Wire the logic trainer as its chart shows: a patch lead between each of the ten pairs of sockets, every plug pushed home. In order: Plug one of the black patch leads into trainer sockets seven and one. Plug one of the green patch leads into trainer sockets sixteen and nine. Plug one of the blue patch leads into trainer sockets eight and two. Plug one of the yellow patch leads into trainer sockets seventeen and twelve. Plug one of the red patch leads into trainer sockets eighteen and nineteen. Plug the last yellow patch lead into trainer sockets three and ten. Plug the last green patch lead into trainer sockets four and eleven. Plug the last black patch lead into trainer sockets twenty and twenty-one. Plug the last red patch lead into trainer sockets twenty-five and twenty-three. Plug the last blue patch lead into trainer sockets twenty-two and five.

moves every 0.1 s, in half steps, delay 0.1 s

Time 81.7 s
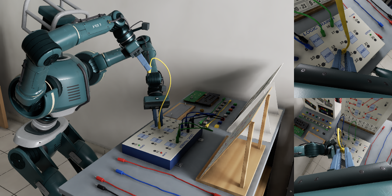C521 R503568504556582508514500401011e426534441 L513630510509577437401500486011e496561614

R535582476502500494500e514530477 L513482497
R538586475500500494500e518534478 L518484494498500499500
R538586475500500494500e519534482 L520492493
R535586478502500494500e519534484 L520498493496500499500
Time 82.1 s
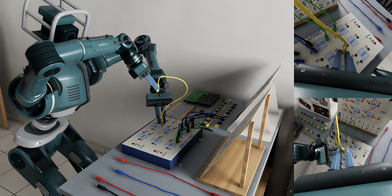C521 R511587498560579508514500401011e429541437 L516627510509576436401500486011e496561614

R532586479502500494500 L516504494
R532588479500500492500 L511510497
R531588483500500492500 L507510498
R528588487e528538497 L502508499
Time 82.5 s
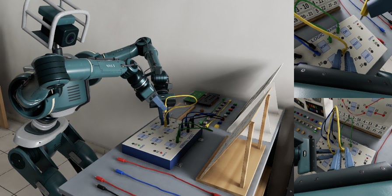C521 R518606494564576509514500401011e434549433 L519628508509575434401500486011e497563614

R523584490501500496500e527536501
R518576492502500494500e525538500 L499502502
R511560497
R507544498
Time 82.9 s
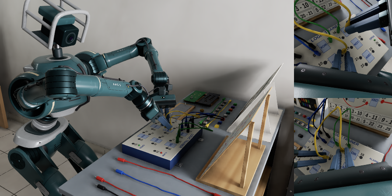C521 R523624492567574510514500401011e439558433 L519629508509575434401500486011e497564613

R502524499
hold
hold
hold
hold
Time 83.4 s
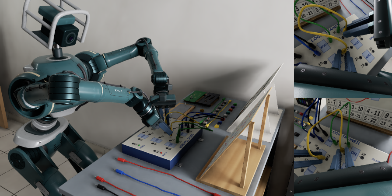C521 R523628492567574510514500401011e441561432 L519629508509575434401500486011e497564613

R500504500 L499506502
R500508500 L499512504
R500512500 L499514504
R500512500 L499514502
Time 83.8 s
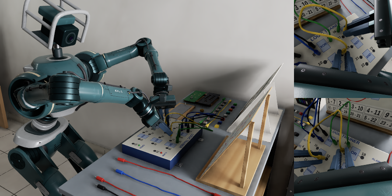C521 R523629492567574510514500401011e442562432 L519630509509575434401500486011e498565614

R500514500 L500516500
R500516500 L501516498
R500510500 L500510500
R500506500
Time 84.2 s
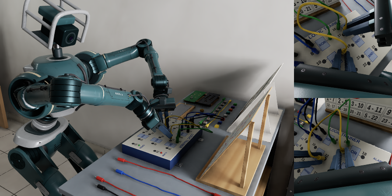C521 R523632492567574510514500401011e442564432 L519633509509575434401500486012e498566613

R500506500500500500500
hold
hold
R502514501 L500512500
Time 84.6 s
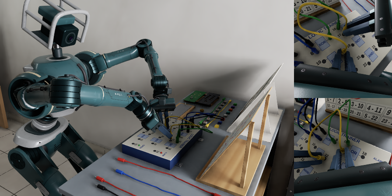C521 R523632492568573509514500401011e442564432 L519633509510575434401501486012e498566613

R502522501 L500522500
R502530501500500500500 L501530498
R502534501 L500534500499500502500
R502534501 L500532500
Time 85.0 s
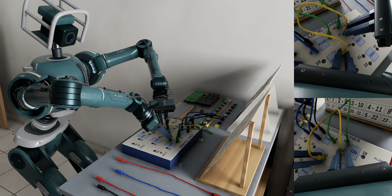C521 R523633492569572509514499401011e443566432 L519635509510574433401501486012e498567613

L500526500
R500526500
Re505498505
hold
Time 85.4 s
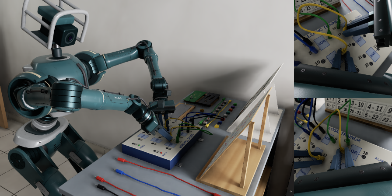C521 R523635492570571509514499401011e443567432 L519635509510572432401501486012e499568614

hold
R500514500 L500516500
R500504500500500508500 L500506500510500503500e501492490
R500498500 L500500500508500502500e499486489
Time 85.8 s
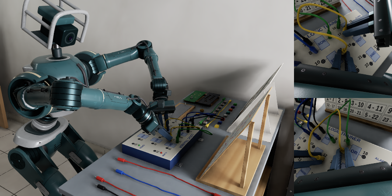C521 R523635492570571509514499401011e443566432 L519635509510573432401501486012e499568614

R500496500 L500496500
R500494500
hold
hold
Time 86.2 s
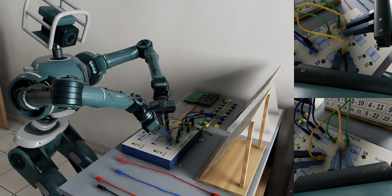C521 R524635492567573509514500401011e443565433 L519635509509575434401500486012e498567613

R500494500500500500511 L500496500500500500511
hold
R498496499 L499498502
hold
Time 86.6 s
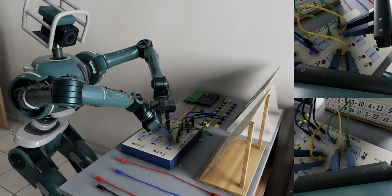C521 R524634492567573509514500401022e443564433 L519634509509575434401500486022e498566613

R490496497 L498492508
R476478496499502502500 L493474521
R459460491500506508500 L480452528500496500500
R442450485500510516500 L464436528500492500500e471448534
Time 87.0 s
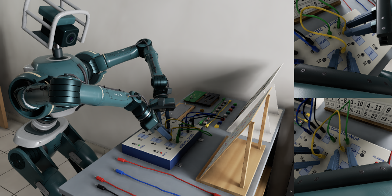C521 R521632491567574509513500401022e441563432 L518632511509575434401500486023e497565615

R436454477498514524500 L445432513500488500500e465428516
R439464474498516531500 L428438492502482501500
R444474475500518533500 L417450470502478501500
R451484475502518533500 L415464453502478501500
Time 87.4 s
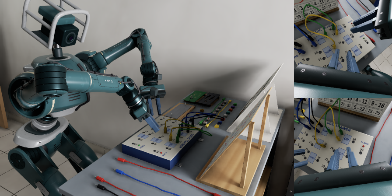C521 R508622487554584502503500400022e433554430 L507618514516575436403500477023e490550618

R457492474502518533500 L418478444501476502500
R461496475502518533500 L420488440499476504500
R462500478504518534500 L433500448499478502500e477468412
R465506476506518533500e499500502 L452514461499480502500e483482423
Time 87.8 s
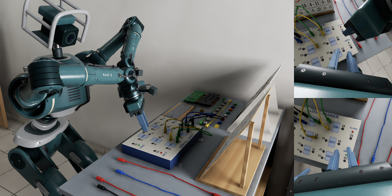C521 R498619481531595497489500401022e430551429 L489612503526576441408501460023e483536601

R469512477506518533500 L474516475499486502500e491494448
R471516478506518533500 L490508489
R471520478508520531500
R473522478508520531500
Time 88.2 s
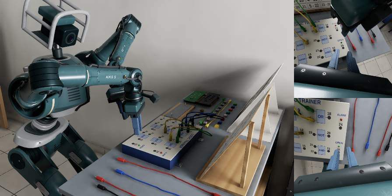C521 R491621476506600498476500403022e431552429 L482615497532577444413500450023e481533589

R474526479510518532500
R476528479513518530500
R478530480513518530500
R482530483513518528500
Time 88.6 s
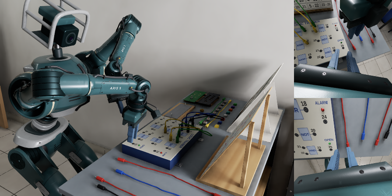C521 R485626472483598508462500408022e432558427 L482615497532577444413500451023e481533589

R485532488513518528500e513526497
R488536491515516529500e516528500
R495528495511512520500
R499514498506506510500
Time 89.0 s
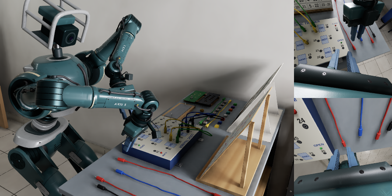C521 R481633469463590522449500414022e435564426 L482615497532577444413500451023e481533589

hold
hold
hold
R488510507506492510500
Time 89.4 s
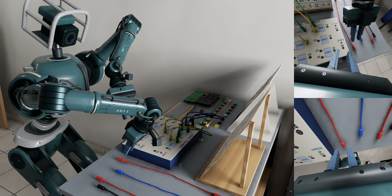C521 R481635468460588525447500415022e436566426 L482615497532577444413500451023e481533589

R478522513513484522500
R476536514515484529500
R476542514513486528500
R481542510510490519500
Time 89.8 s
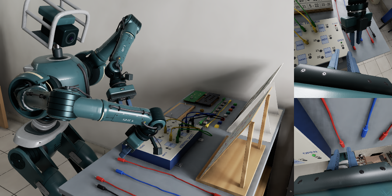C521 R477641471443578528456500410022e441572428 L482615497532577444413500451023e481533589

R490540506505494512500
R495524503
hold
R500504500
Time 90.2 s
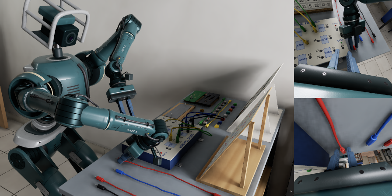C521 R475647472436572528460500408022e445578431 L482615497532577444413500451023e481533589

hold
R500504500501502498477
hold
hold
hold
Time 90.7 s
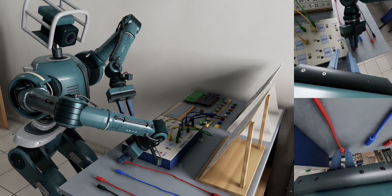C521 R475647472436572528459500409012e445578430 L482615497532577444413500451023e481533589

R501500504
R501478502499500496500e494480498 L500500500
R499452502496500493500e485462494
R500436500492500483500e471450486
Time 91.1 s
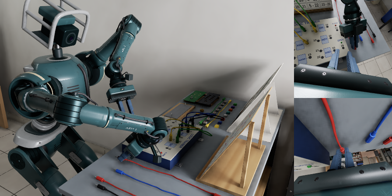C521 R475643472438573528459500409011e445577430 L482615497532577444413500451023e481533589

R500432500490500475500e457444481
R500430500487500470500e453438484 L500500500500498500500
R499430502484500467500e450442485
R499430502484500465500e450450487
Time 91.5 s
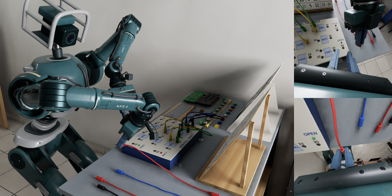C521 R475628472454586520459500409011e437564427 L482615497532577444413500450023e481533589

R500432500486500465500e447454488
R498432499486500467500
R499432502484500467500
R502436501484500467500
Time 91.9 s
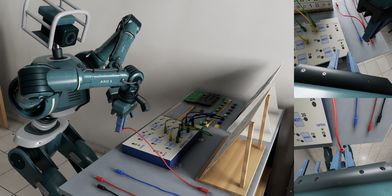C521 R474613472479597509459500409011e425554425 L482615497532577444413500450023e481533589

R505442497486500467500
R518446486486500467500e465474501
R535452476484498465500e472478503
R555462463484494465500e484490500
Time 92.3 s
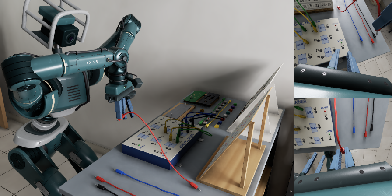C521 R477601470505600498459500409011e416547424 L482615497532577444413500450023e481533589

R571472450486492467500e493502496
R579478444486490467500e495508495 L500502500
R579480444486488465500e494512490
R577476443488488466500e493514488
